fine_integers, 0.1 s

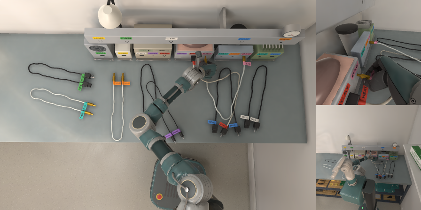R 41 -753 890, 13 -57 -81, -99 -10 -8, 4, tips 18 33 124, 16 58 125, 7 45 62, -10 42 56, -22 42 51. Base. Camera 224 -318 2125, 2 -13 -99, -98 -18 0
4103,-75267,88964,19789,-18324,7193,355,1819,3329,12406,1577,5846,12512,674,4522,6243,-1037,4194,5607,-2193,4174,5088,0,0,0

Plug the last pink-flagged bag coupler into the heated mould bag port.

4137,-75427,89071,19848,-18379,7091,0,1996,4725,11910,1841,4487,12015,670,4521,6229,-1039,4282,5609,-2132,4098,5109,-5,-9,-6
